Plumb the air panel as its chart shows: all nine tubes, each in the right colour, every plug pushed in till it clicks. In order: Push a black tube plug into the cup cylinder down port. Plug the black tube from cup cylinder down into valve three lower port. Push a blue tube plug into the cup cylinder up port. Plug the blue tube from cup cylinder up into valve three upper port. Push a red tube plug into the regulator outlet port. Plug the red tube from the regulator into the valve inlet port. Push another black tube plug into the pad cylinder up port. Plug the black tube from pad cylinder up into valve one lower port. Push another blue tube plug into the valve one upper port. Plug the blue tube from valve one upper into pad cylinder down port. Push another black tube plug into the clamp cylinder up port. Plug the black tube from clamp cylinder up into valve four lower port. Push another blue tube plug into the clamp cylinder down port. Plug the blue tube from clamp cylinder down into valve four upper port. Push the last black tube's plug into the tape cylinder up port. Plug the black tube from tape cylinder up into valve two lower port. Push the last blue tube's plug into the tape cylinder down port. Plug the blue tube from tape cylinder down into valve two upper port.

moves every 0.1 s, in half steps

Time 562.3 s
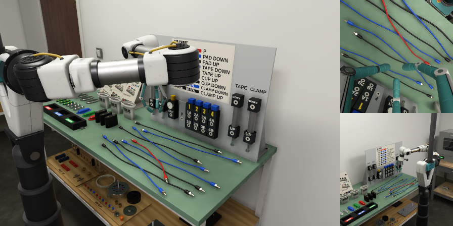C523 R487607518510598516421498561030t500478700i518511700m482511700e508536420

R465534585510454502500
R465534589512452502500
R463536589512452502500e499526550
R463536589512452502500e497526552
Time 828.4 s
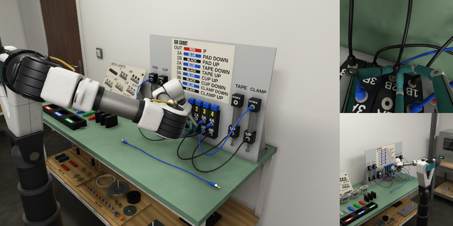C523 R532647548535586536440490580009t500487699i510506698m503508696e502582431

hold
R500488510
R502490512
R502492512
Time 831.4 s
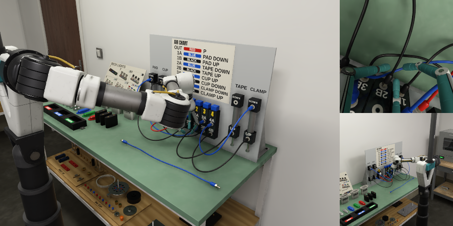C523 R527647544510597524427491568031t500478700i519511699m481511700e503575436

R498496500i496498500
R500496498t500506500i496498500m504497500
Rt500506500i495497500m504497500
R502496500t500506500m504497500
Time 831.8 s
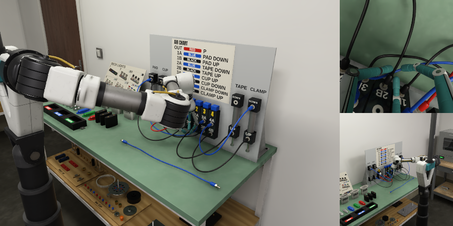C523 R527647544510597524427491567018t500486700i514508700m486508700e503575436

R502496502t500506500i496497500m504498500
R502496504t500507500i495497500m505498500
R502496504t500507499i495497500m504497500
Rt500508499m505496500
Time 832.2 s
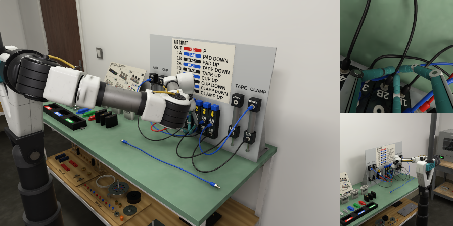C523 R527647543510597524427491567010t500490701i511507701m491507700e503575436

R502494506t500503499i493496499m505496500
R502492506i497498498m506495499
R504490508t500503498i497498498m507494498
R506488510m507494498
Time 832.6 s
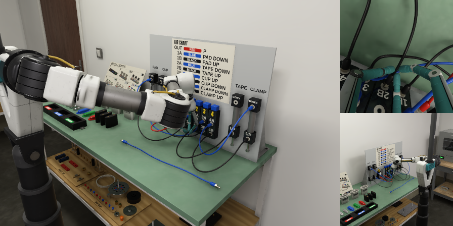C523 R528647543510597524427491567009t500490701i510506701m492506701e503575436

R508488512t500505498m504496498
R512490516t500520492i479488490m521487489
R514490518t500534484i462478478m537477476
R516490522t500543477i452472468m548470465
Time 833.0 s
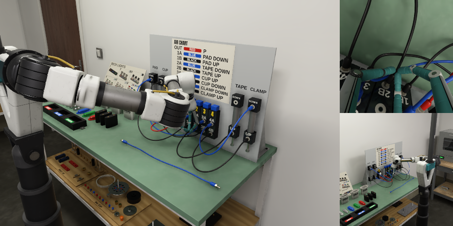C523 R528647544510597524427491568003t500492700i507506699m497506699e503575437

R516490522i455472469m543470468
R516488524
R518488524
R520486526
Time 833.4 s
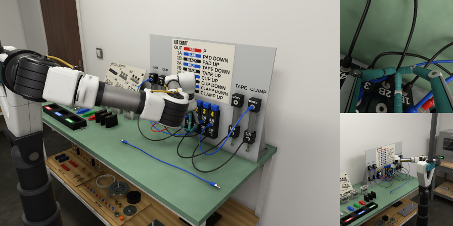C523 R529647545510597523428491568001t500493699i506505698m500505698e503575439

R522486528
R520486526
R514488520
R508488512
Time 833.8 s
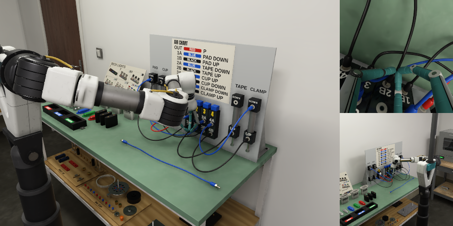C523 R529647545510597524428491568001t500493699i507505698m500505698e502575439

R506490510
R504490508
hold
hold
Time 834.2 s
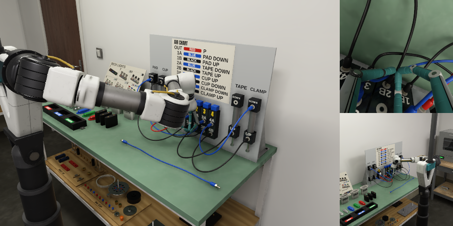C523 R529647544510597524428491568001t500493699i507505698m500505698e503575438

hold
R508488514
R510486516
R512486518
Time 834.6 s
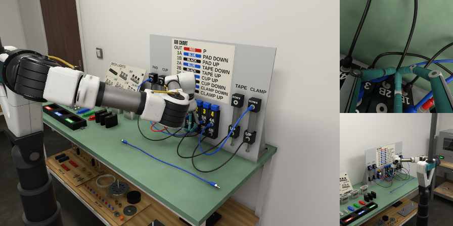C523 R529647544510597524428491568001t500493699i507505698m500505698e503575438

R514486520
R516484522
R518484524
R520484526
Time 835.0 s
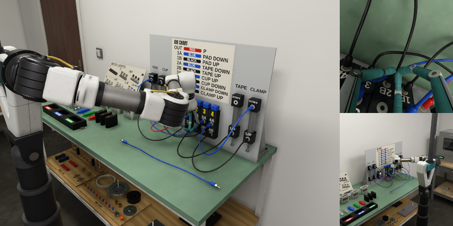C523 R529647545510597524428491568001t500493699i507505698m500505698e503575439

R520486530
R520490528
R518490526
R520488524
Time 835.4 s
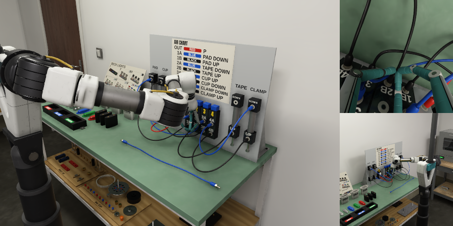C523 R530647545510596524428491569001t500492699i507505698m500505698e502575440

R522488524
R520486526
R518486526
R512486520
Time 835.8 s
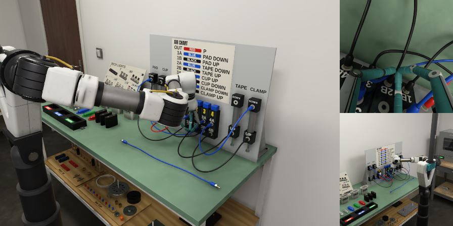C523 R530647545510596524428490569001t500492699i507505698m500505698e502575440

R504488512
R502488508
R500488506
hold
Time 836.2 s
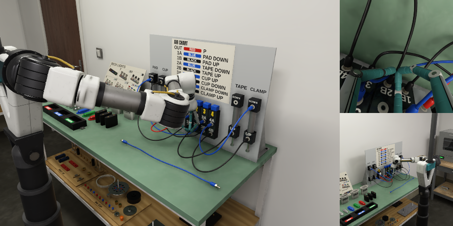C523 R530647545511596525428490569001t500492699i507505698m500505698e503575438

R502488508
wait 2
Rt500540479i455472470m541471469
Rt500530486i466479480m530478480
Rt500509495i488492494m506492494
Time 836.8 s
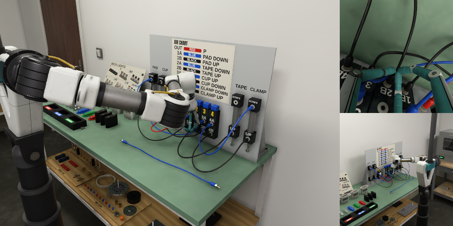C523 R529647545510596524428490568001t500492699i507505698m500505698e503575437

Rt500493500i505502501m488502501
Rt500492500i508503501m485504501
Rt500492501i508504501m483504503
Ri505502501m488503502
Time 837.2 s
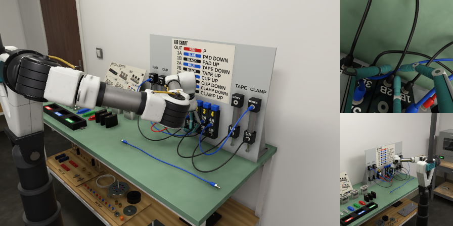C523 R530646545510596525428490568023t500480700i515508699m486509699e503575437

Ri501501500m491501502
R500492508t500502500i499500500m496499501
Rt500503500
Rt500504500m500498500
Rt500505499m501498500
Rt500506499m502498500
Rm503497500
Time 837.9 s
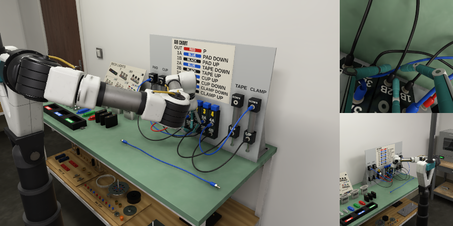C523 R530646545510596525427490568024t500482700i514508699m482510700e503575438

R498490506t500500499i504502500m499500499
R492472496t500498499e506482498
R484448486e510474482
R472416470496506498500m500501500e516460470
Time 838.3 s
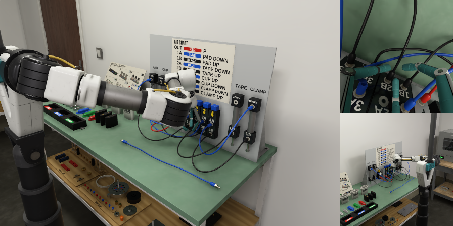C523 R529642544510596525427490568029t500480699i518510699m481510699e504573436

R459396455496516496500t500499500
R457392437498530494500
R463406423498540492500t500499501
R483432406500546492500
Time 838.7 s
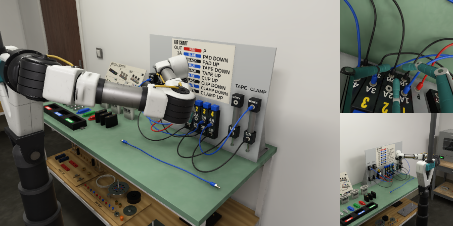C523 R523625534518596522440493579030t500479699i518510699m481511700e506567428

R503456396500550492500
R518478386500550492500
R526488384500550492500
R530496384500550490500
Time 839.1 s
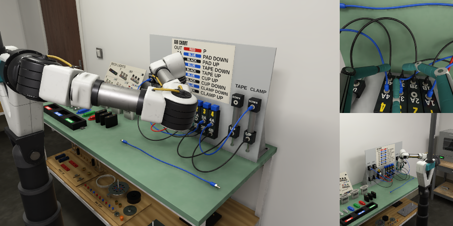C523 R527621514528595516464495593030t500479700i518510699m481511700e507565414

R530498386498550490500
R530500386498550490500
R532498388500550490500
R532500386500550490500e485482420
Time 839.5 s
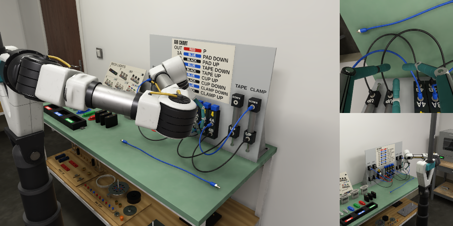C523 R534622495537593507492496600030t500479700i518510699m481511700e505564401

R532498386500550490500
R532498386500550492500
R532500388500550492500
R534510390500550490500
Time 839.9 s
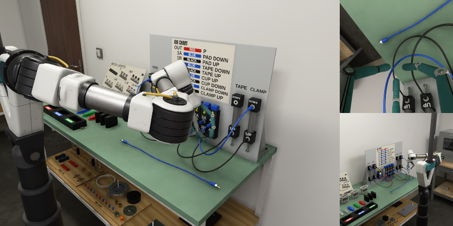C523 R540622475541591496521495598030t500479700i518510699m481511700e502561389

R535526396500550490500
R533554418500548490500
R529582444500548490500
R524608474500544490500
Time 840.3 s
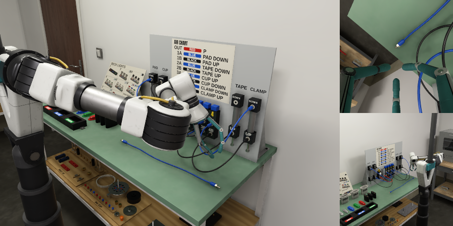C523 R546632461543589484547493588030t500479700i518510699m481511700e500562382

R518620498500540492500
R512612510500528494500e507546544
R506592512
R502558508
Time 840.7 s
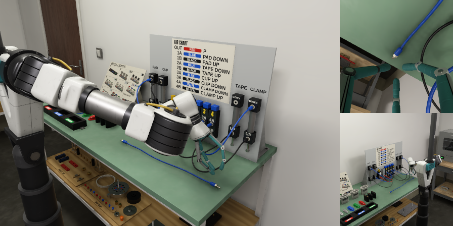C523 R549650461543587477560492580030t500479700i518510699m481511700e501570389

hold
hold
hold
hold
R496524500500508500500
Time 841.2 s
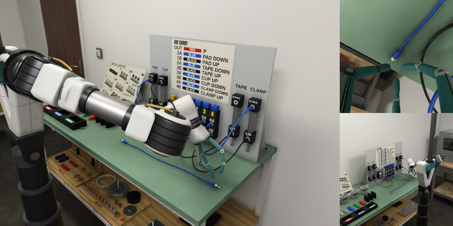C523 R549652462543587477560491580030t500479700i518510699m481511700e501571390

R494550500500514500500
R494562502
R496552502500508498500t500504500i498499500m503499500
R496534500t500506500i496498500m505498500
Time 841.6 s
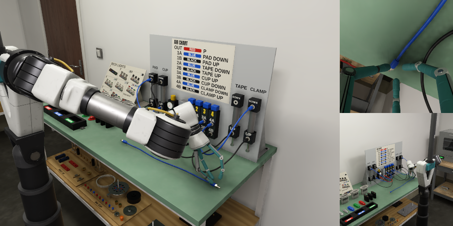C523 R549661462541587474565492576028t500480700i518510699m482510700e500576393

R496520498t500506500m504498500
R496514500t500501500i496498500m504497500
R498512502i496498500m504497500
R498508500i497498501m504497500
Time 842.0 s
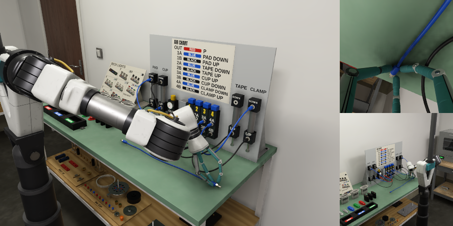C523 R549664462542587474565491575017t500483700i511508699m487507700e500577394

Ri503500501m504498500
Rm505498500
Rt500502500i502499501m501500500
Rt500511496i490492496m511493495
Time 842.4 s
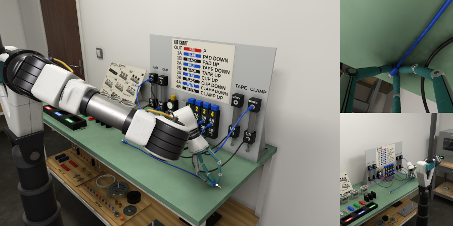C523 R549664462542587474565491575014t500483700i509507698m491506700e500577394

Rt500520493i479486491m521486489
R498494498t500526489i472481485m528481484
R498484500i474481486m523481487
R498472500i477481486m521480487
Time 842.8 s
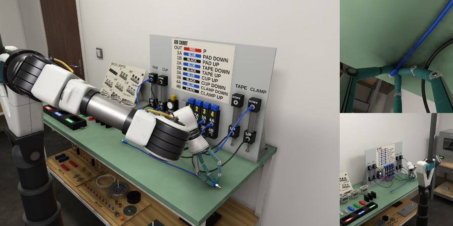C523 R549664462542587474565491575007t500485699i505507697m496506698e500577394

R496460500t500517494i486485492m513485492
R496450500t500516495m512485493
R496446500t500517494m512484493
R498458500t500518494i487485492m511485493
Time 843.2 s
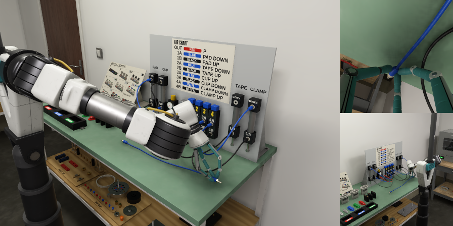C523 R549657462542587474565491575008t500484699i505506698m496505698e500575393

R498474500
hold
Ri487484492m510484493
hold
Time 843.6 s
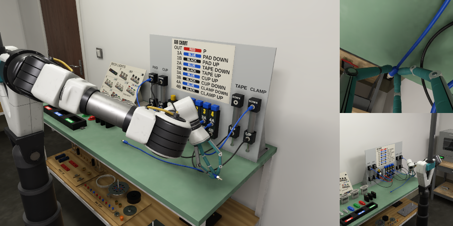C523 R549654462542587474565491575007t500484699i505506697m496505698e501574392

hold
R490476492500492500500t500520493
R484456486498484500500
R478434478498472500500i488484493m509484494
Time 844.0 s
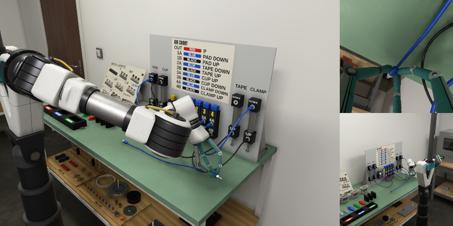C523 R548653461542587475564491577007t500484699i505506697m495505698e500572390

R476426478498462500500
R478420484498456500500
R484420492496454500500
R488420504496454502500i489484493m508483494
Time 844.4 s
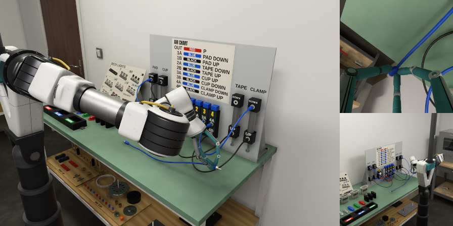C523 R545640459548587485543492590007t500484699i505506698m495505698e498565380

R494424514496454502500
R500426526496452502500
R506430534498452500500
R511436540498452500500i490484493m507484494
